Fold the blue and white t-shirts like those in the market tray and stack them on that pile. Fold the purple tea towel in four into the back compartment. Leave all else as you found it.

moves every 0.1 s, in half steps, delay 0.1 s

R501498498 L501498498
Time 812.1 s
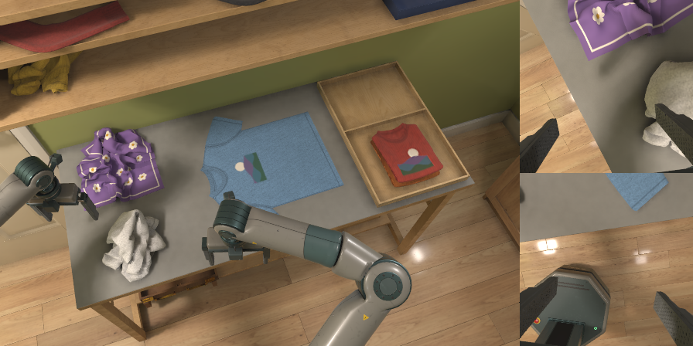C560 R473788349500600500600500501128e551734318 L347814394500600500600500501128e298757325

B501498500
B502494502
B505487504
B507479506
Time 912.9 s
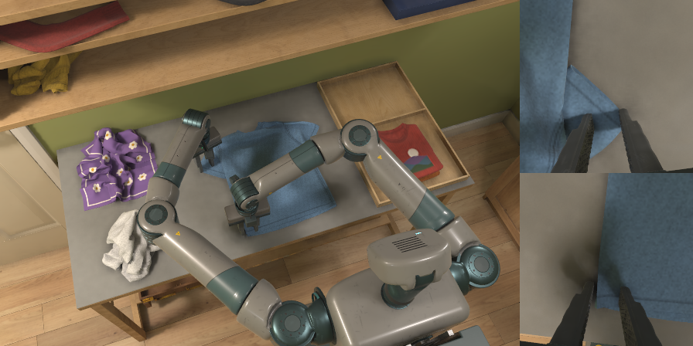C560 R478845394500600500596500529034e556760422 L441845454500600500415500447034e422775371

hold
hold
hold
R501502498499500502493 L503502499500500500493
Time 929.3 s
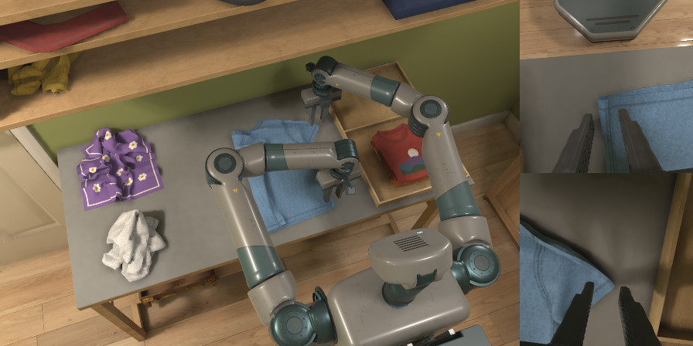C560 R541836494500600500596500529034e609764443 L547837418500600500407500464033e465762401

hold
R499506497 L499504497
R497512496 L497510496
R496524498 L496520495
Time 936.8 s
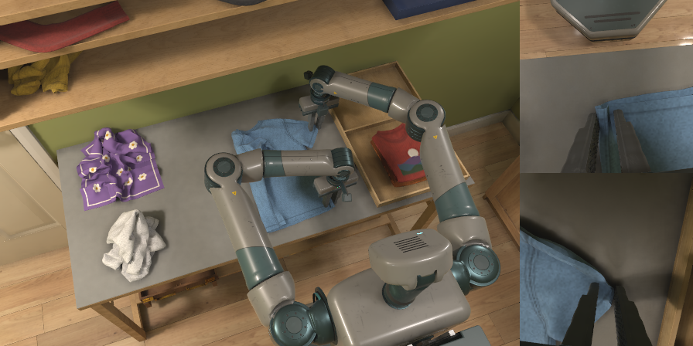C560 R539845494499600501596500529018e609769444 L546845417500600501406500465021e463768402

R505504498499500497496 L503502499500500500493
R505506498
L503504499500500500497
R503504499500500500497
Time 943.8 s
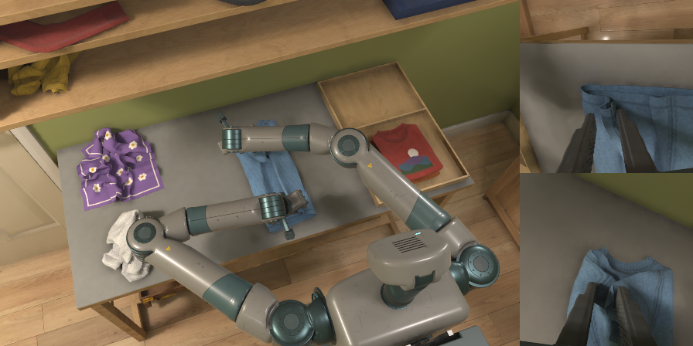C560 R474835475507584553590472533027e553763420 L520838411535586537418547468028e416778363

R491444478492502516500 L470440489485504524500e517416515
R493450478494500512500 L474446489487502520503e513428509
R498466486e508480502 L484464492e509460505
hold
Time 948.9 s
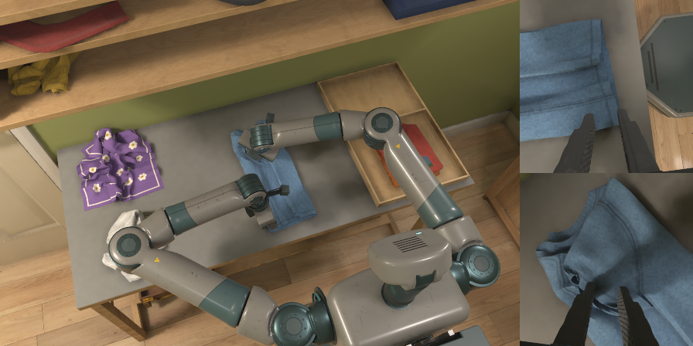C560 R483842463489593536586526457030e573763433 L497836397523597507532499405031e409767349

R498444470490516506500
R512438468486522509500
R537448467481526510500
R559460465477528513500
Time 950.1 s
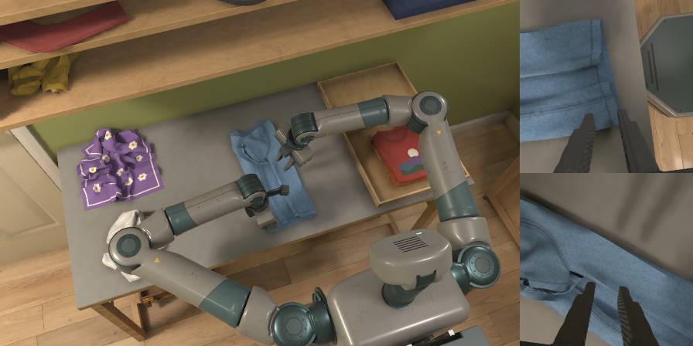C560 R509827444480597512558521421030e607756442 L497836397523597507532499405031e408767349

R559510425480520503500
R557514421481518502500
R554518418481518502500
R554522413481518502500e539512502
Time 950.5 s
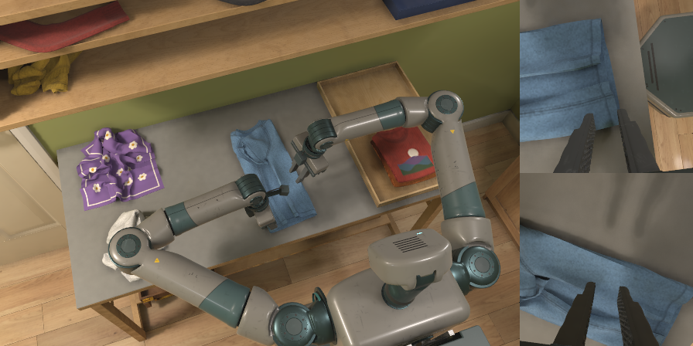C560 R520829431478598503546513412030e619758443 L497836397523597507532499405031e408767349

R550526409483518502500
R545530409483518502500
R536528417486516502500
R527524435488512501500
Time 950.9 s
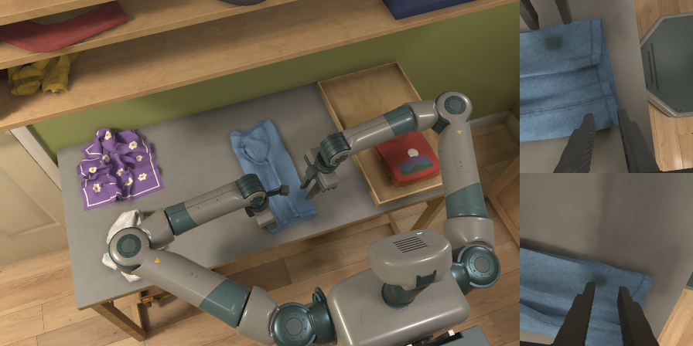C560 R527833416477597496536505407030e624760443 L497836397523597507532499405031e408767349

R517514459
R511508479496504500500
hold
hold
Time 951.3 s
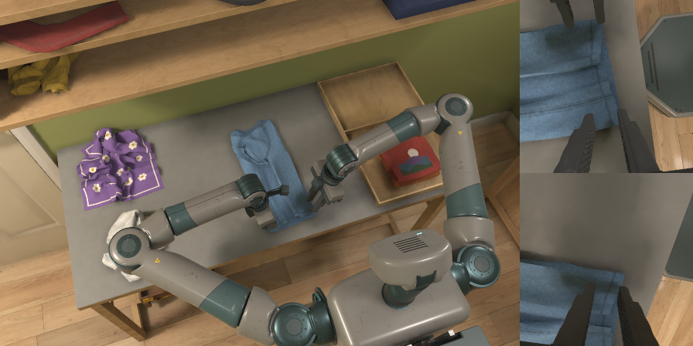C560 R530836410476597494532502405030e625762443 L497836397523597507532499405031e409767349

hold
R501498498
hold
hold
R500498500
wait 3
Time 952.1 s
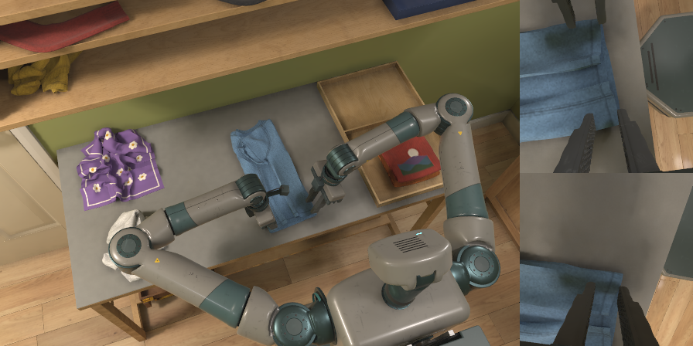C560 R529836410476597493532501405030e625762443 L497836397523597507532499405031e409767349

R502502496501498498500 L504504497498500504500
R505508496502498496503 L506510497496498507503
R505518494504496493500 L507520495495496513500
R508524493505496491500 L508528493494496515500
R505528494503494490500 L508534493494496515500
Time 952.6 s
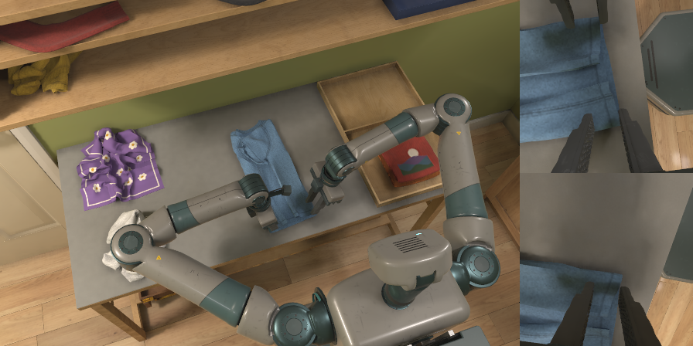C560 R530837409478597494533501406033e623762444 L497837396520598506533499405034e410767351

R505530494503496490500 L507534495495496513500e520498540
R502528496 L505528496e517502529
R502522496 L501520498
R501512498 L501512498
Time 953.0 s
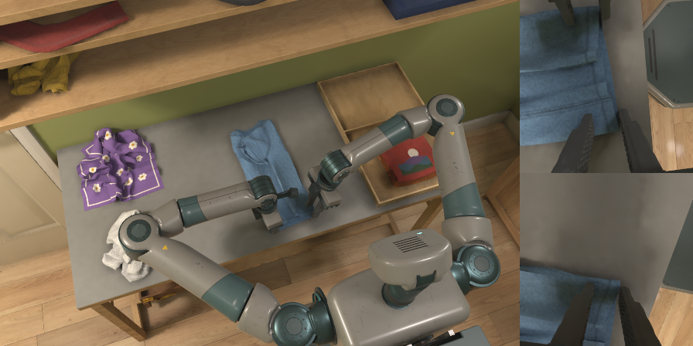C560 R530843409484599495535501406033e619764444 L498843396512599503535499406034e414767358

hold
hold
hold
hold
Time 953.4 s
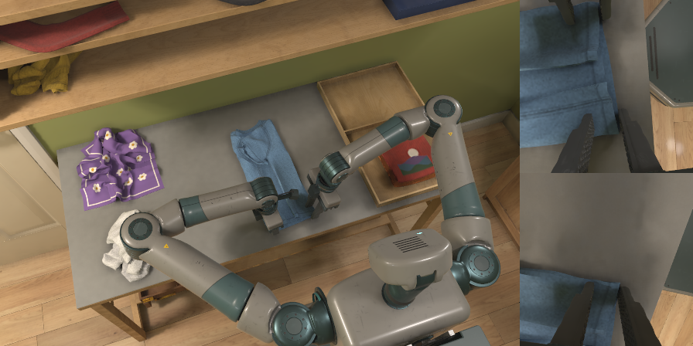C560 R530844409484599495535501406033e618764444 L498844396512599503535499406034e414768358

R503500499
R501502498 L503500499
R501504498 L503502499
R501504498 L503504499
R501506498 L503504499
L503504499
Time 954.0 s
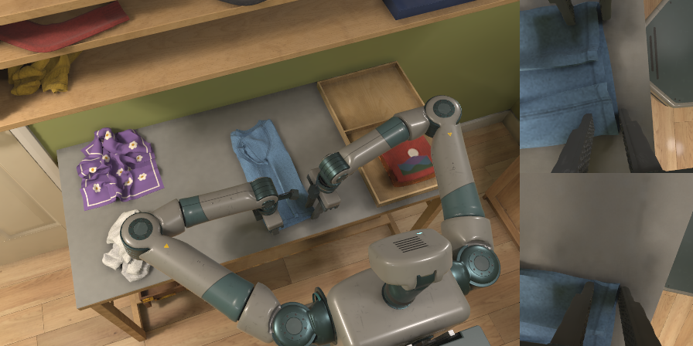C560 R530845409484599495535501406033e618765444 L498845396512599503535499406033e414768359

R501506498500500500494 L503504499499500502494
R501506498
L503502499
hold
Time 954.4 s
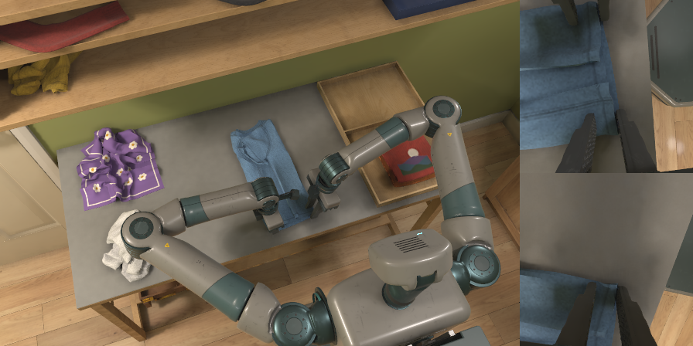C560 R530845409484599495535501406028e618765444 L498845396511599503535499406028e414768359

R502504496500498500493 L502502496500500500493
hold
L502502496499500497497
hold
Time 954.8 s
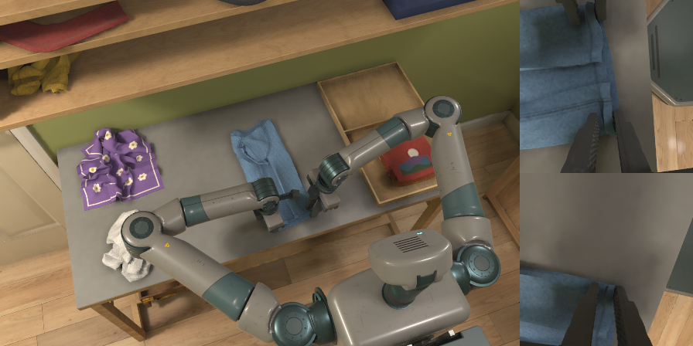C560 R530845409484599496536502407021e618765444 L498845396511599504535500406018e414768359

R502504496497500501493 L502502496498500499495
hold
R502504496497500501497 L505504496
hold
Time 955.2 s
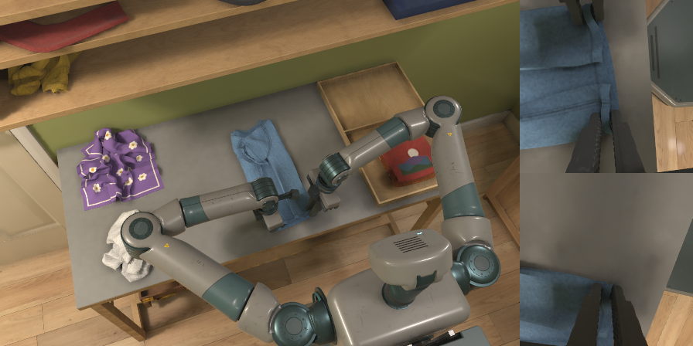C560 R530845409483598495536502407013e618765444 L498845396511599504535500406014e414768359

R502502496498500499496 L502502496498500499494
L502502496
R502504496
R502504496500500500497 L502504496500500500500
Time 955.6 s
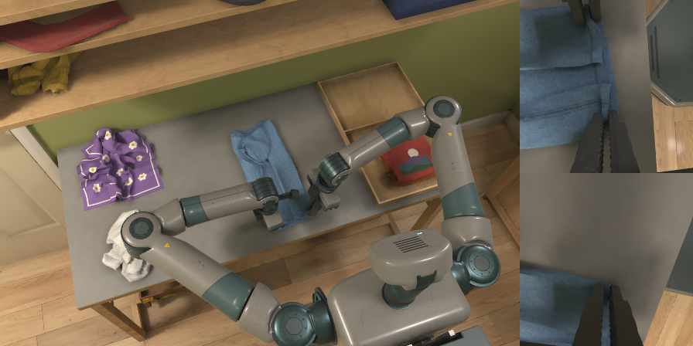C560 R530845409483598495536501407009e618765444 L498845396511599503535499406008e414768359

hold
hold
hold
L502502496
hold
hold
L502504496
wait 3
L502502496
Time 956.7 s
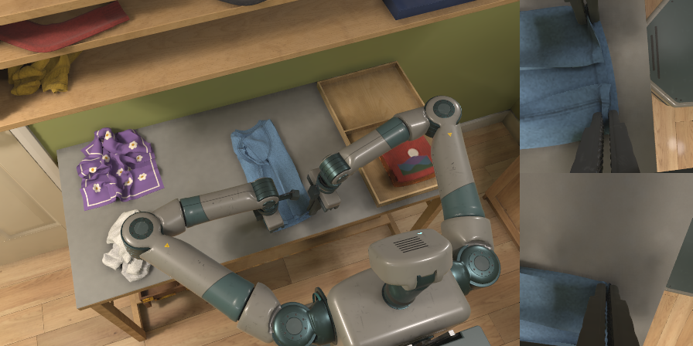C560 R530845409483598496535502407004e618765444 L498845396511599504535500406008e414768359

hold
hold
L502504496
hold
hold
hold
hold
hold
hold
L502502496
hold
hold
L502504496
hold
hold
hold
R502506496
hold
R502504496
hold
hold
hold
L502502496
hold
hold
L502504496
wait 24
R502502496 L501500498
R501492498 L500490500498500499500
R501478503 L498476504
R497456510497500501500 L497454510499500497500
R495436518 L495436518
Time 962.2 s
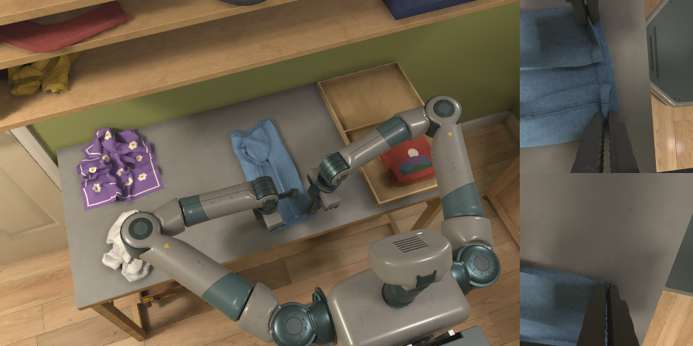C560 R530842409483598495536501407004e619763444 L498842396512599503535499406008e414767358

R494424524 L492424523
R493422530499500502500 L491422527501500498500
R491424534 L489426530
R490428537 L488428536499500497500
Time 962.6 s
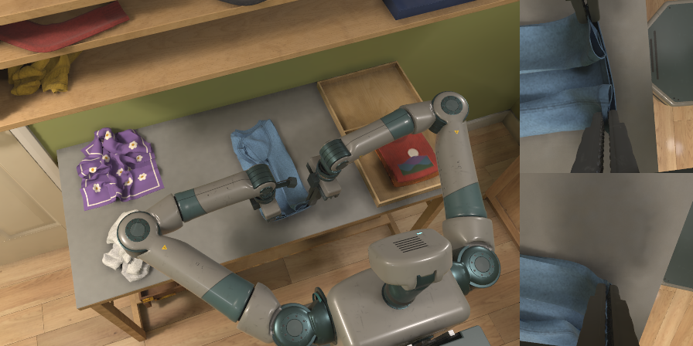C560 R528830414483598494536501407004e621758443 L496830401513599504535499406008e414761357

R486432540 L485432542e508468502
R485436546 L485434546
R482438552e497472494 L482438552
R481440553 L481440553
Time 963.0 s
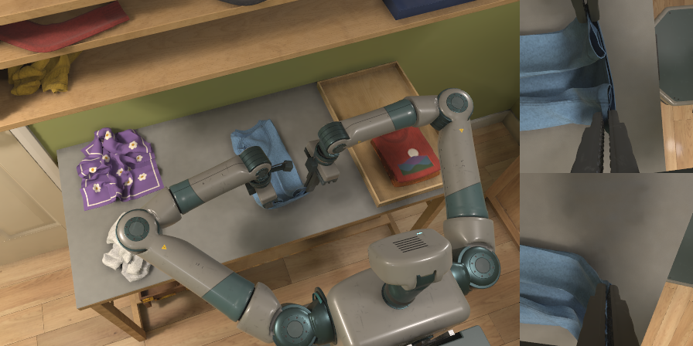C560 R526820421483598494536500407004e621753442 L493820408514599503535498406008e415756357

R482450547 L484450548
R485462537 L487462538502500501500
R492478523 L492478523
hold
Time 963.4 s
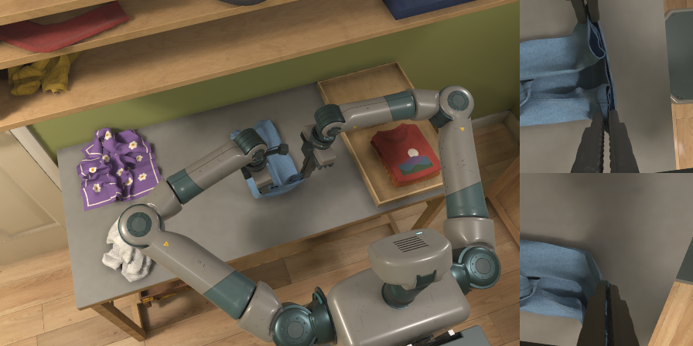C560 R523813428483598494536500407004e619750441 L491813415514599503535498406008e417753359

hold
hold
L503498499
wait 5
R499492511502500501500 L497492510502500501500
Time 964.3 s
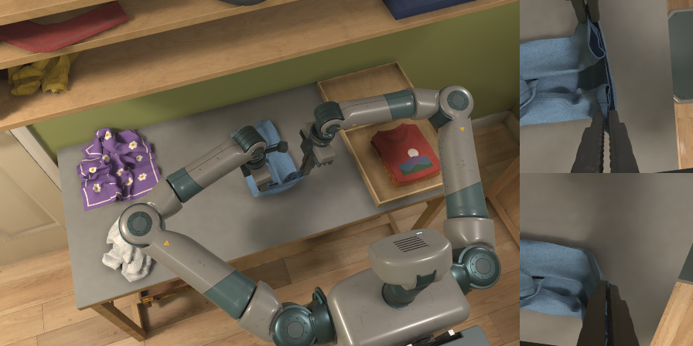C560 R523813429482598494536501407004e619750441 L491813416514599503535498406008e417753359

R494484524 L492484525
R485472546505502503500 L483474545505500503500
R478468563507502504500 L478468563507500504500
R473468574509502505500 L473468574509500505500e517488520
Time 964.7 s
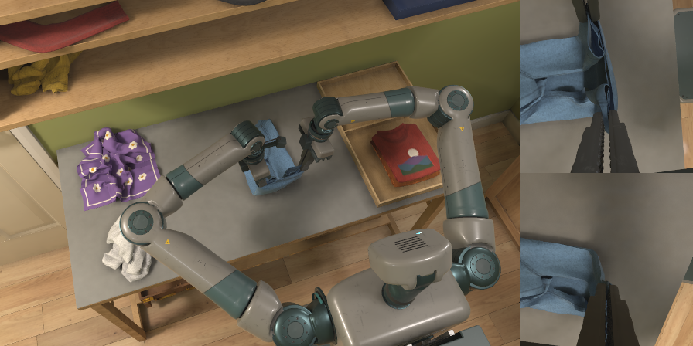C560 R521810435482598496535503406004e618749441 L488810422513599505535500406008e418752361

R472474580509500505500 L473474578510500503500e519490524
R472482580509500505500 L470484579510500503500
R472492580512500504500 L472492580510500503500
R470504579512500504500 L470504579512500504500
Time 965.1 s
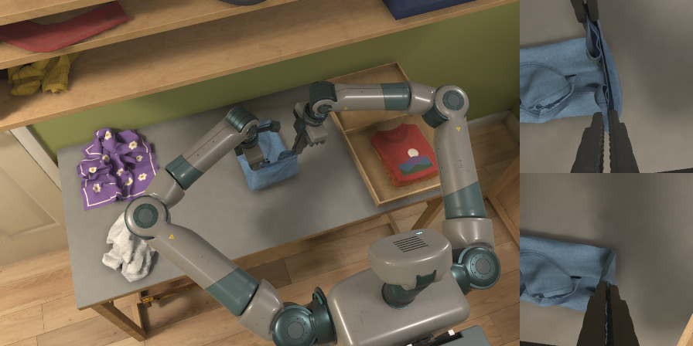C560 R516806448479598500535508407004e615749441 L484806435512599510535505406008e421751364

R472516580512500504500 L470516579512500504500
R472526580512500504500 L470526579513500505500
R472534580513500505500 L472534580512498504500e517522532
R473538578513500505500 L473538578513498505500e517520529
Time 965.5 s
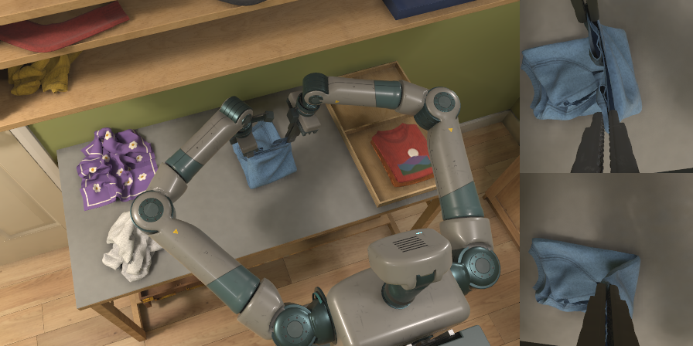C560 R512809459478597505535513407004e611751441 L479809446510598515535511407008e423753367

R474540577513500505500 L472542576512500504500
R473542574512500504500 L473542574512500504500
R473544574512500504500 L471544573512500504500
R474548572510502503500 L474546572512500504500
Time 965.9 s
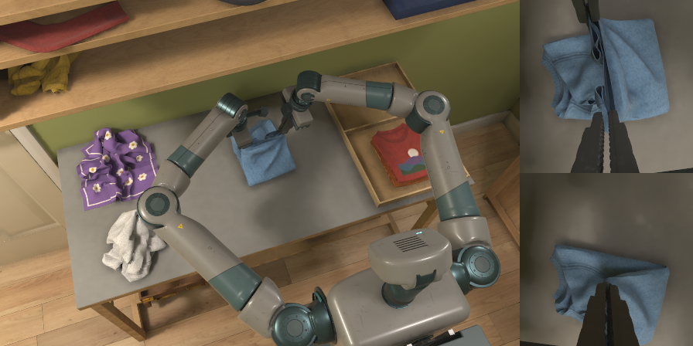C560 R507817474476596512535520408004e605757442 L474817460508597521535517408008e426758373

R475550570510502503500 L475548570512500504500
R476550569510502503500 L476552569509500505500
R477552567510500503500 L477552567509500505500
R478554565510500503500 L478556565507500504500e526534532
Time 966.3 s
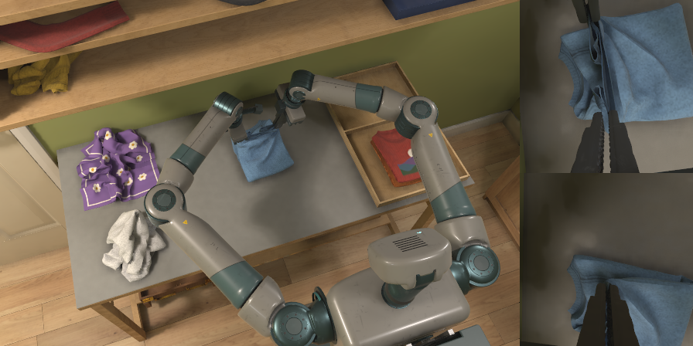C560 R503826485475596516534524409004e598763442 L470826472507596525534522409008e429764378

R479556561509500505500 L477554562510498503500
R482548552 L480548551
R487538538505500503500 L485536537
R492520523 L493522521504500502500
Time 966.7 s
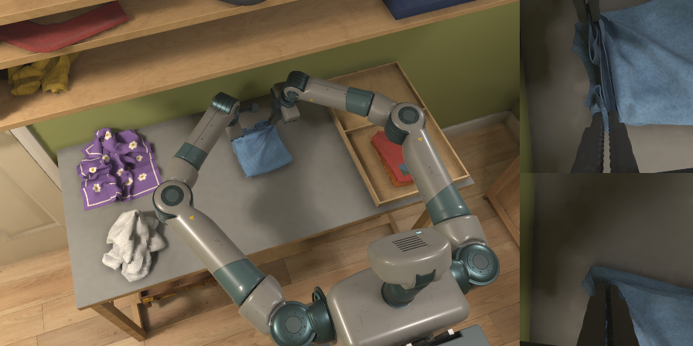C560 R499834494474595519534528410004e593770441 L467834481506596529535525410008e432769382

hold
hold
hold
hold
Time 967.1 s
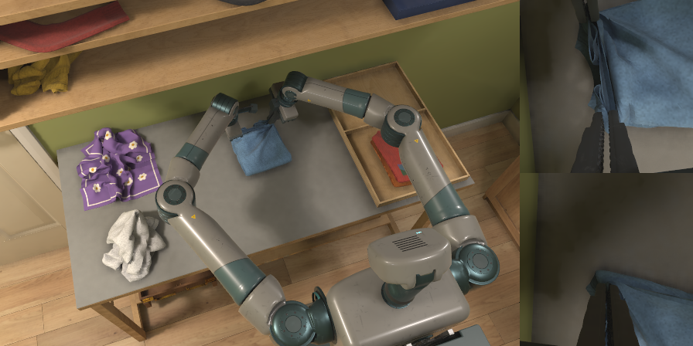C560 R499836496474594520534528410004e592771441 L466836483505595530534526410008e433770382

hold
R504502493 L503502495
R506506489502500501516 L505506491500500500513
R506508488 L506508489
R504506493502500501518 L505506491500500500509
